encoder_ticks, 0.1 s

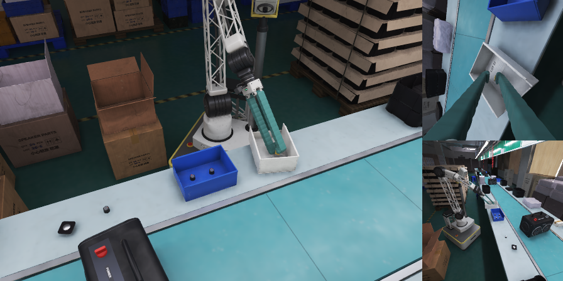R joints -37 -13 137 -140 -21 36, 475 438 51, 36 57 -74, -39 -63 -67, 26. Torso joints 28. Camera 1480 549 972, -69 -29 -67, -38 93 -1
1622,1897,3601,455,1806,2461,26,28

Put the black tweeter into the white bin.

1619,1900,3599,452,1807,2466,26,28
